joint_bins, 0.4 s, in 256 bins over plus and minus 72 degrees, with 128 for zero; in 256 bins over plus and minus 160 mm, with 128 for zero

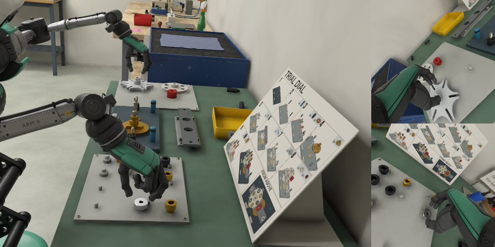R joints 101 80 -75 105 73 -68 33, 578 -382 42, 0 1 -100, 100 -9 0, 35, tips 15 22 124, 23 72 125, 6 72 125, -10 41 66, -21 39 60. L joints 122 87 -90 102 93 -68 1, 543 417 85, 1 0 -100, -97 24 -1, 36, tips 14 -21 124, 24 -72 126, 6 -73 125, -10 -40 66, -22 -39 60. Torso joints 135. Base. Camera 576 -1062 505, 11 91 -40, 99 -8 9

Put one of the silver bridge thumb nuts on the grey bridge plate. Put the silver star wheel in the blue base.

128 128 128 128 128 128 128 92 128 128 128 128 128 128 128 128 128 128 128 128 128 128 128 125 130 128 123 131 131 121 96 128 128 128 128 128 128 128 128 128 128 128 128 128 128 128 128 128 128 128
